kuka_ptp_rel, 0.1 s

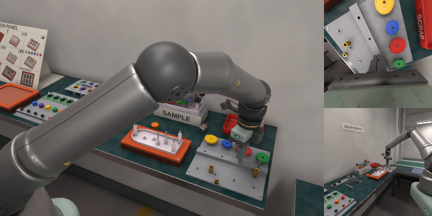R joints 94 51 34 79 -30 58 -91, 211 -594 45, 1 -1 -100, 58 -82 1, 5. Torso joints 517. Base. Camera -342 -247 601, 83 -14 -54, -16 -99 0

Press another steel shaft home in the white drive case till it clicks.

PTP_REL {A1 0.55, A2 -0.72, A3 1.08, A4 -0.16, A5 -0.17, A6 1.22, A7 0.17}
GRIP(0.0)
